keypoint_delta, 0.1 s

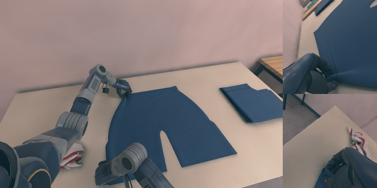R -132 648 74, 0 100 0, -98 0 -20, 12, tips 15 30 124, 21 58 126, 4 57 126, -12 58 122, -28 59 109. L -106 647 526, 1 100 0, -98 1 -20, 14, tips 16 -33 125, 21 -61 126, 4 -62 125, -12 -58 122, -28 -58 109. Base. Head 8 50. Camera 1464, 0 77 64, 100 0 0

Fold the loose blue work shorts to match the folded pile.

R502502501488501497513500502t500505500i500494500m500494500r500494500l500495500 L502504500508499502488500498t499494499i500506500m500505500r500505500l500505500 B500500500
